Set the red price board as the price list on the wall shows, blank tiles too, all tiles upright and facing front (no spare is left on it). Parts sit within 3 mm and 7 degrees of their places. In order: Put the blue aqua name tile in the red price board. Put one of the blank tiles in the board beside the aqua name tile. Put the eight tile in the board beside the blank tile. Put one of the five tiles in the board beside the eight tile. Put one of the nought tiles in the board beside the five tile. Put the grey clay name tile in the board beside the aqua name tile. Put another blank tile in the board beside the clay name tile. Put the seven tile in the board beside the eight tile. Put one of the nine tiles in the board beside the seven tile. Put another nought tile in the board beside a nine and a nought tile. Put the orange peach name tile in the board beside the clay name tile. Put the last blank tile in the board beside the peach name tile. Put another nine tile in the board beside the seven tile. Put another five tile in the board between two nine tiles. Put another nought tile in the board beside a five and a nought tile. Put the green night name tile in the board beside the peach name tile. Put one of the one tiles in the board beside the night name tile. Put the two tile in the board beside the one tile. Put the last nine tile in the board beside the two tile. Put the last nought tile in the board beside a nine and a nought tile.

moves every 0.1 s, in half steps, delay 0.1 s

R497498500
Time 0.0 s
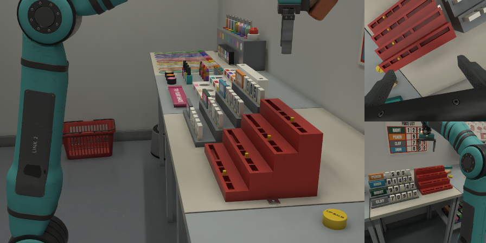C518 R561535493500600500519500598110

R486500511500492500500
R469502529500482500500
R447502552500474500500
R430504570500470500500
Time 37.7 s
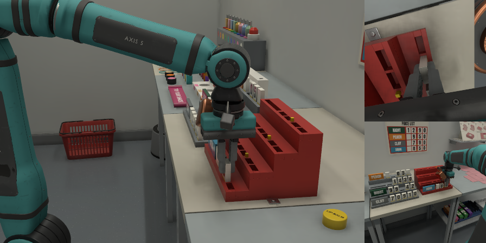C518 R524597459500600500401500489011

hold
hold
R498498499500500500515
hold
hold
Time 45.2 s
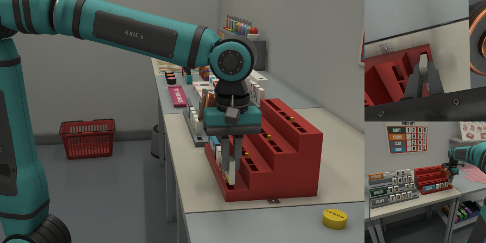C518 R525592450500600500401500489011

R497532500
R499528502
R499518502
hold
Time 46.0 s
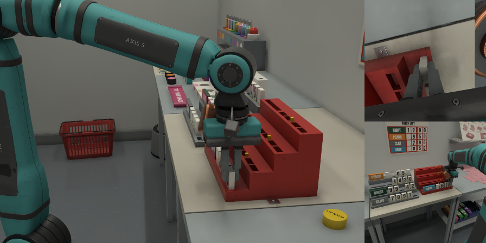C518 R525598450500600500401500489011

hold
hold
hold
R497494500
R497472500
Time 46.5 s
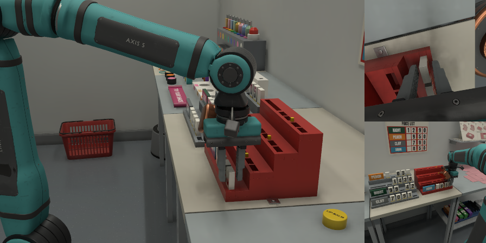C518 R525598450500600500401500489026

R496448507
R493428533
R489426564
R484438595
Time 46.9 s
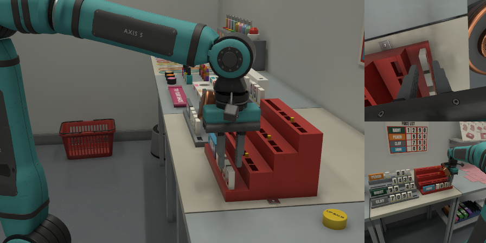C518 R525589453500600500401500489026

R483454613
R481472624
R480482629
R479492630
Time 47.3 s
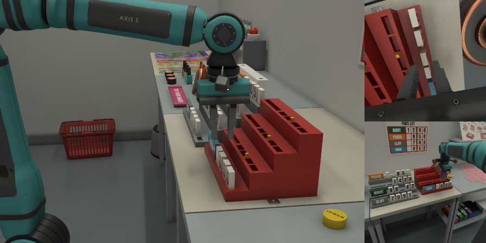C518 R522581472500600499401500489026

R481498631
R481502631
R481504631
R479506630
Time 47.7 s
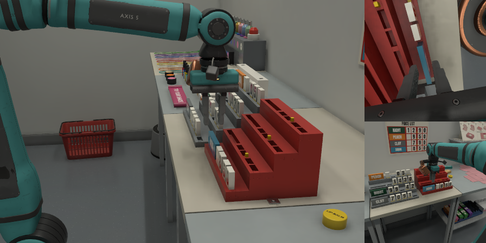C518 R519581496500600499401500489026

R479506630
R479506630
R479506630
R479508630
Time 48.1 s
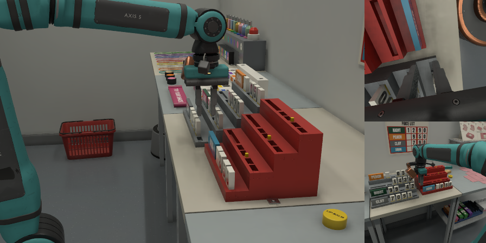C518 R515582519500600499401500489026

R481508631
R481508631
R482508630
R480510629
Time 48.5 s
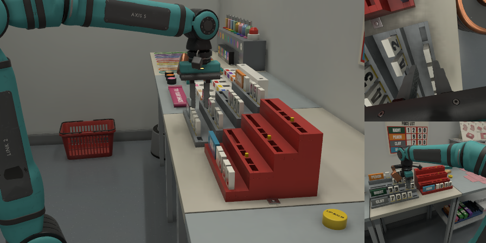C518 R512583542500600499401500489026

R480508629
R479510630
R480510629
R481512624
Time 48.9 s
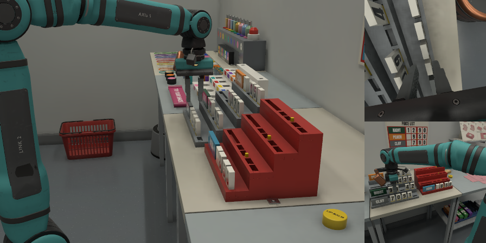C518 R508585565500600499401500489026

R483514613
R486516590
R488518565
R494512536
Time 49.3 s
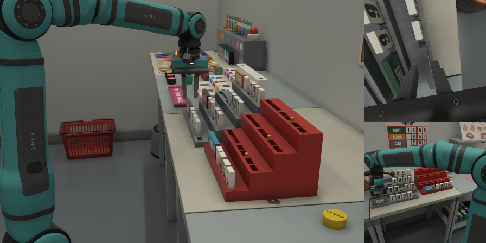C518 R505588584500600499401500489026

R496506515
hold
hold
R498522499
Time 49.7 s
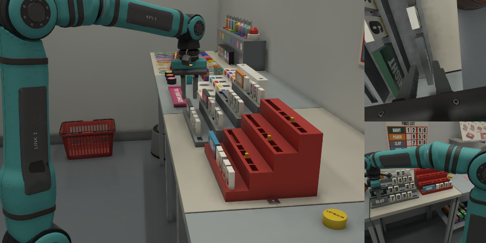C518 R505590587500600500401500489026

R497546500
R497552500
R498538499
R497518497
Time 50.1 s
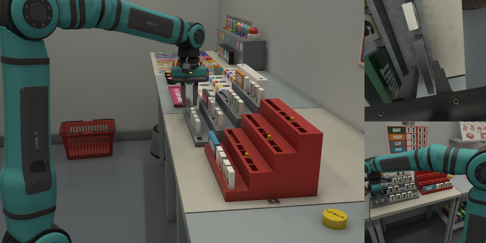C518 R505597587500600500401500489026

hold
hold
R498498499500500500474
hold
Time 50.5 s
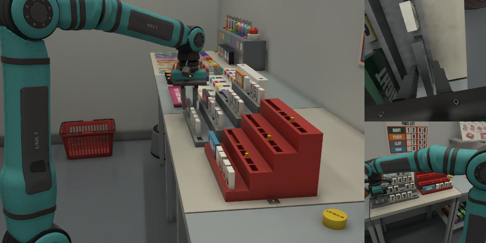C518 R505599587500600500401500489026

hold
hold
R497494497
R497472497
R497444497
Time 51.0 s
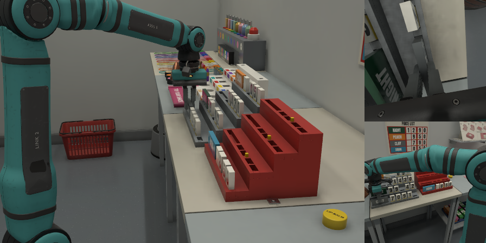C518 R505598587500600500401500489011

R500410497
R502392488
R512396460
R519416426
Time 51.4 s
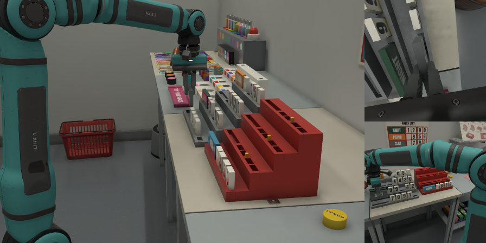C518 R505583586500600500401500489011

R528446396
R532468382
R535484374
R538490374
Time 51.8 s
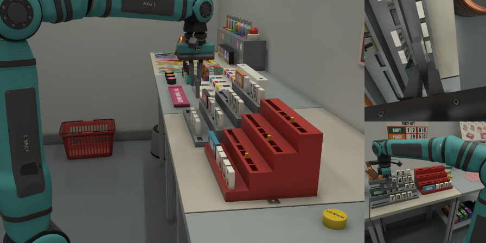C518 R511574568500600501401500489011

R537490373
R537490373
R535490371
R537492373
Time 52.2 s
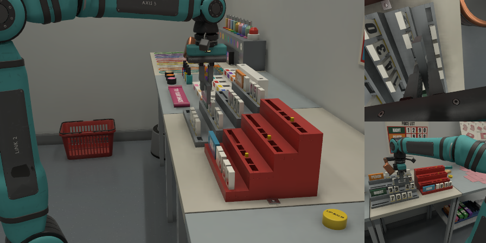C518 R518572546500600501401500489011

R537496373
R537498373
R536504370
R537508373
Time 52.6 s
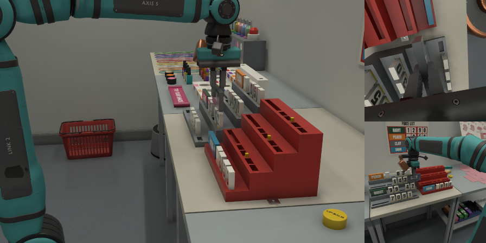C518 R525572524500600501401500489011

R535520381
R531532396
R521542427
R511546455
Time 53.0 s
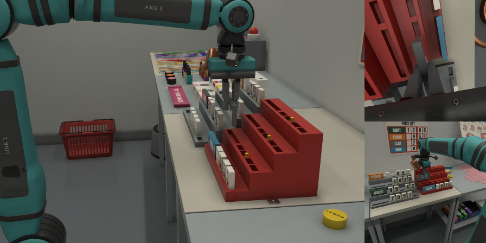C518 R531576503500600501401500489011

R502534481
R501516493
hold
hold
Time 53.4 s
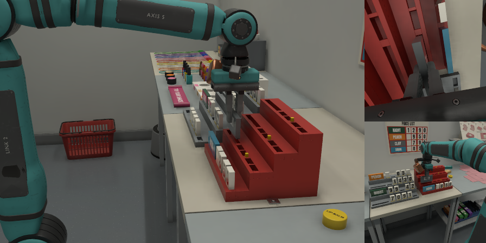C518 R532582500500600500401500489011

R497510500
R497522500
R497530500
R500528500
R497518500
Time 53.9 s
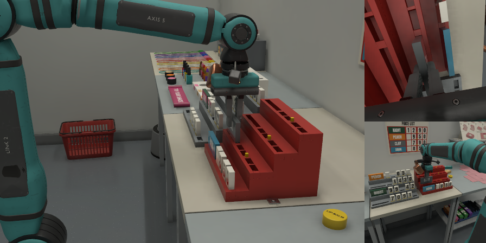C518 R532585500500600500401500489011

R497508500
hold
R498498499
hold
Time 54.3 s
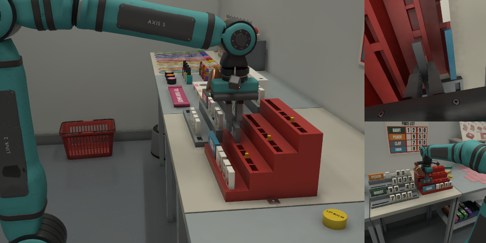C518 R532588500500600500401500489011

R498498499500500500515
hold
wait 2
R497494500
R499474502
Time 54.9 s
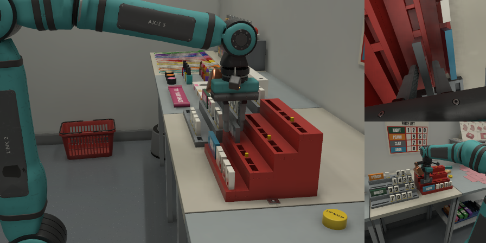C518 R532588500500600500401500489026

R501448506
R505426522
R509416546
R516424575
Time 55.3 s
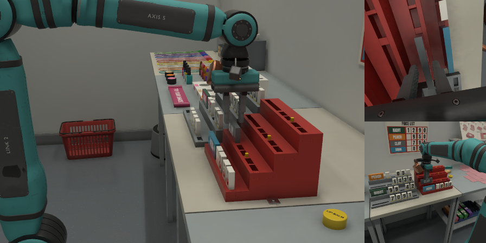C518 R533580501500600500401500489026

R523438596
R527454610
R529466616
R529476619
